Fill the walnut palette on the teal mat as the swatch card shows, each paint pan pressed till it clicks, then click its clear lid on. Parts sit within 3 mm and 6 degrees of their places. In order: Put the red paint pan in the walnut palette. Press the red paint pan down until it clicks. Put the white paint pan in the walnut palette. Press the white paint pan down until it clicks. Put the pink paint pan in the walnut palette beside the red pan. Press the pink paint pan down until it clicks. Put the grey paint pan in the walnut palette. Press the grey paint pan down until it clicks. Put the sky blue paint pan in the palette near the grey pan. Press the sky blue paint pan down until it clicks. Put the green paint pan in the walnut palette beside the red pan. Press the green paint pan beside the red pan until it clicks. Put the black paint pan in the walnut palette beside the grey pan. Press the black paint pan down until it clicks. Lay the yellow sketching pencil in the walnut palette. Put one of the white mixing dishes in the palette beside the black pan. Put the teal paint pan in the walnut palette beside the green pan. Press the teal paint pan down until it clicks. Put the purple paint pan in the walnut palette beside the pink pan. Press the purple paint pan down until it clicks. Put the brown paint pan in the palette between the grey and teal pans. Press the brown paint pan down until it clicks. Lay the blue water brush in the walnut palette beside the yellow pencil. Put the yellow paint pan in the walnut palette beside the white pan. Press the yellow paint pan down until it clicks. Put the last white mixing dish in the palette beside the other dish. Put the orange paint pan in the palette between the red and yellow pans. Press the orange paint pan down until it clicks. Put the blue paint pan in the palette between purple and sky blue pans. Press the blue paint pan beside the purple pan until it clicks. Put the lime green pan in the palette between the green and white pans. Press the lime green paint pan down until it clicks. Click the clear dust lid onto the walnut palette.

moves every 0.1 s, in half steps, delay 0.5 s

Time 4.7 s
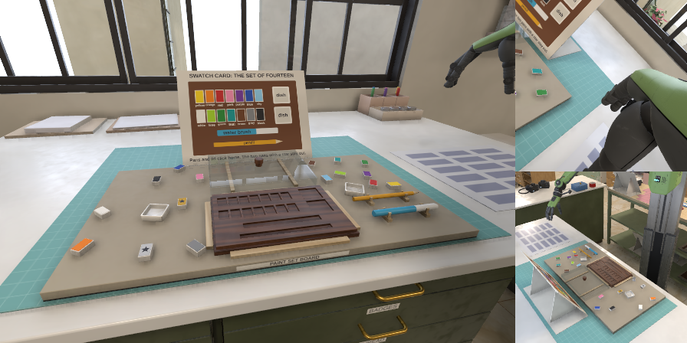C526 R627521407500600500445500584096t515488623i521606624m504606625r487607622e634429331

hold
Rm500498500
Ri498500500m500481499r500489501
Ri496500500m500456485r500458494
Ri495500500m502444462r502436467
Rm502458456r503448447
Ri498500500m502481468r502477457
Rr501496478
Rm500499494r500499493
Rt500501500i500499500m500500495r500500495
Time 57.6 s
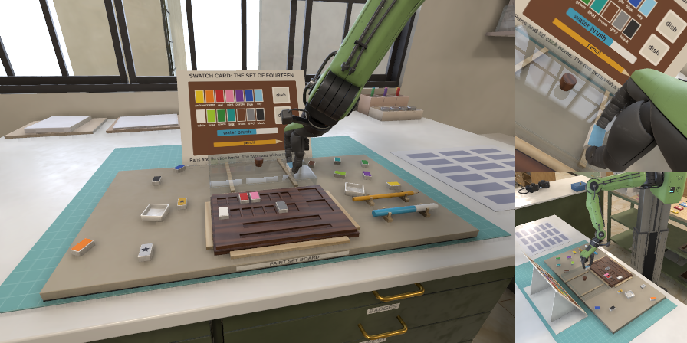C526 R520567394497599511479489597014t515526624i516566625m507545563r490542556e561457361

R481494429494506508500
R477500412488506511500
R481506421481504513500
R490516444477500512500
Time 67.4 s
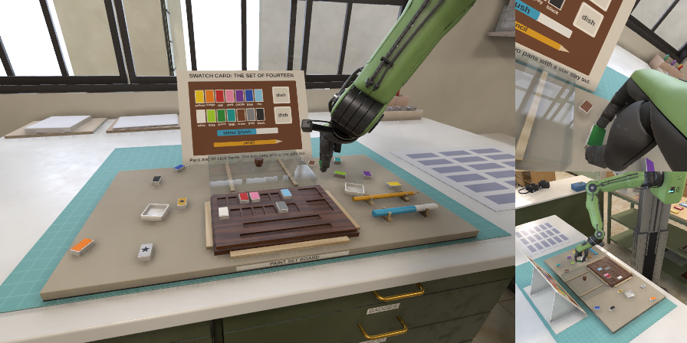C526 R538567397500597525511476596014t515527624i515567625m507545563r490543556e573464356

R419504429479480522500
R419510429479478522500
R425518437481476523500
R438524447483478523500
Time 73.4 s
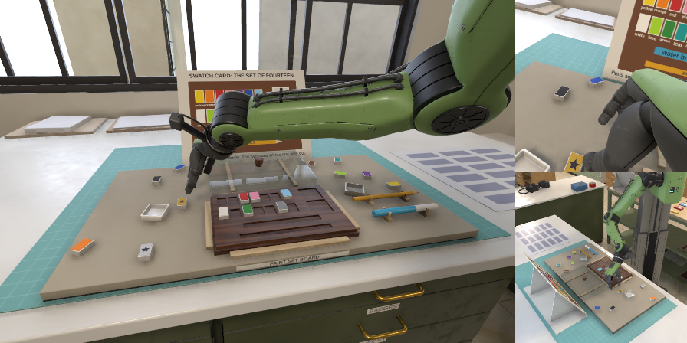C526 R459569378459591502485492599025t515519625i515574626m506544574r490541566e556513331

R470534527496498486500
R488534514495498488500
R500522506
hold
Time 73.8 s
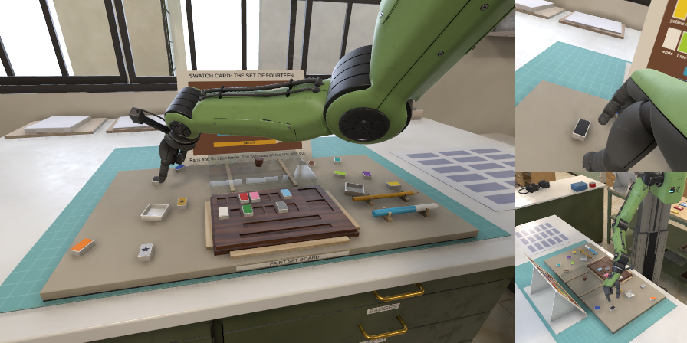C526 R441570390463593503485491599025t515519625i515574626m506544574r490541566e530516330

hold
hold
R502500501
hold
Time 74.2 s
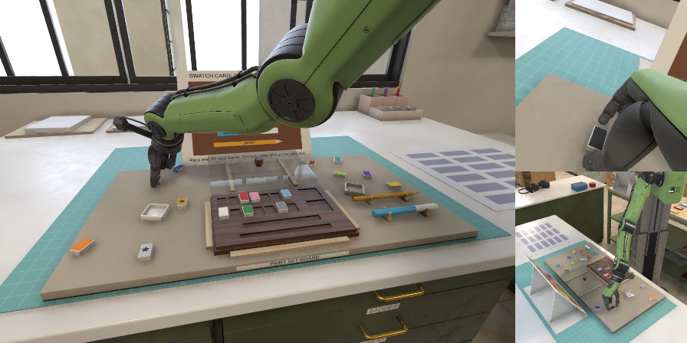C526 R434577395472596499483496598025t515519625i515574626m506544574r490541566e511511329

Rt500507500i500494500
hold
Rt500507500i500494500
Rt500506500i500494500
Rt500504499i500495499
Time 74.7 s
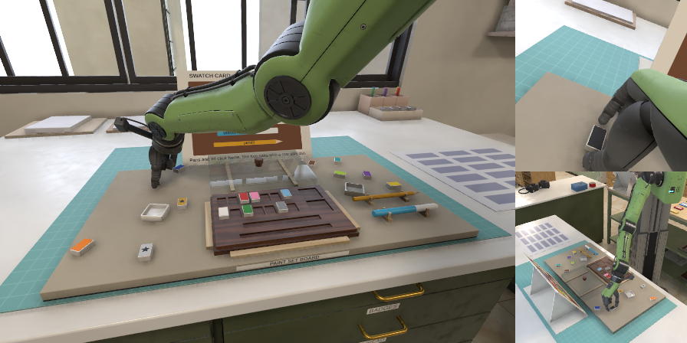C526 R435578395472596499483496599025t515519625i515574626m506544574r490541566e510510329

Rt500509498i501491498m500500497r500500498
Rt501513496i502486496r500500497
Rm500500497
R501490498t501514496i502486496m500500497r500500497
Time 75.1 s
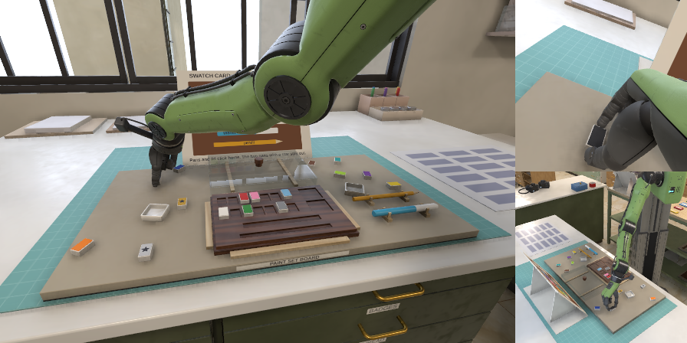C526 R435577395472596499483496599016t515526625i515569626m506544574r490541566e510510329

R501472498503500500500m500500497r500500497
R507454495507498501500m500500497
R513444488510496503500m500500497r500500497
R516454485509496505500
R508476491m500500497r500501497
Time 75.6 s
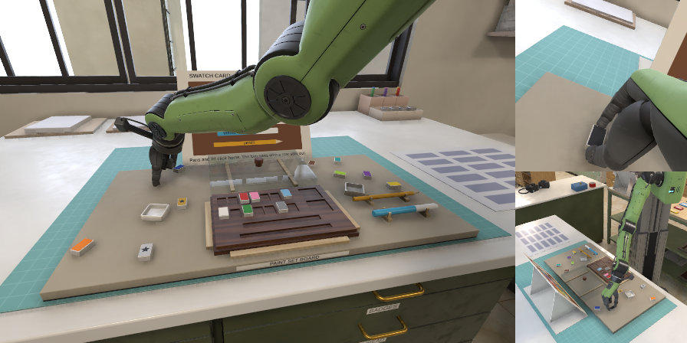C526 R435577395472596499483496599013t515527624i515567625m506544572r490541563e510510329

hold
Rm500500497r500501498
hold
hold
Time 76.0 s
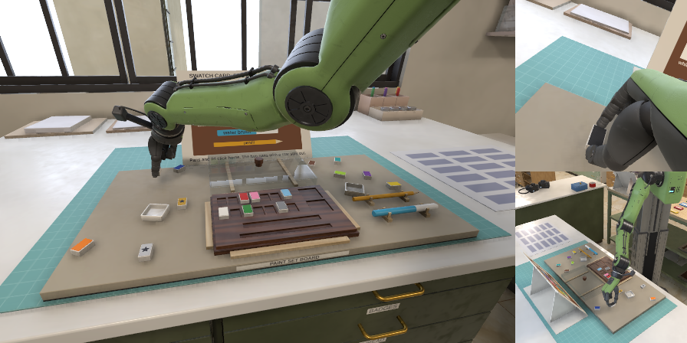C526 R436569394471596503482492598013t515527624i516567625m506544568r490541560e518512330

Rt502514497m500501499r500501499 B500500499
B500500489
B500500471
R503500503 B500500453
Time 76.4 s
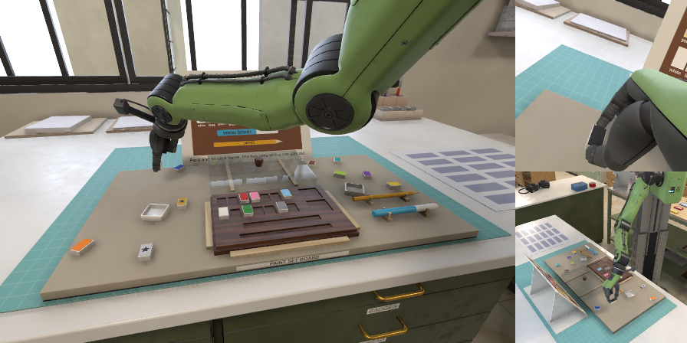C526 R437566393470595504482490598013t515527624i516567625m506544565r490542557e521513331

R506500502 B500500442
B500500443
B500500452
B500500470
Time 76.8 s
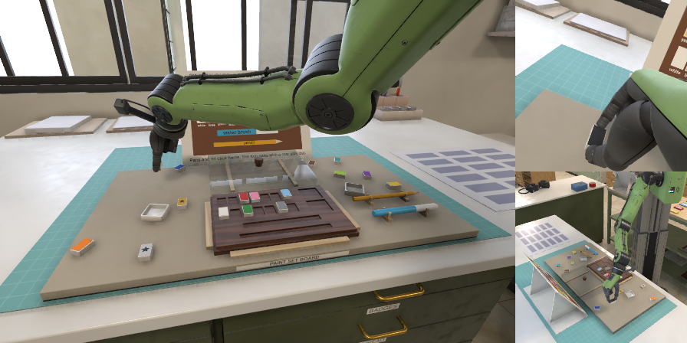C526 R438566394470595505482490598014t515527625i516567625m506545563r490543556e522513331

hold
R494498498
hold
hold
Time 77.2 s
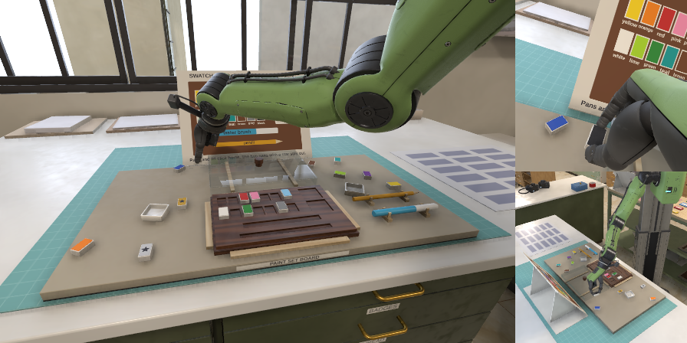C526 R464567409471595509497490599014t516527625i516567625m506545563r490543556e537513334

hold
hold
R527494471505498504500
R556488440508496506500
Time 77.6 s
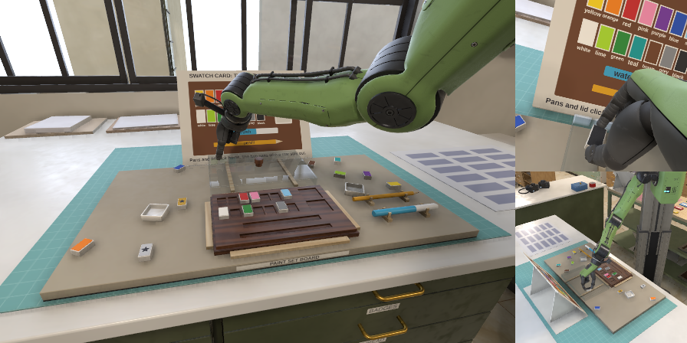C526 R473567413471595511502490599014t516527625i515567625m506545563r490543556e542513334

R578492417506492508500
R581496414504492508500
R579506413499490507500
R577508413496490505500
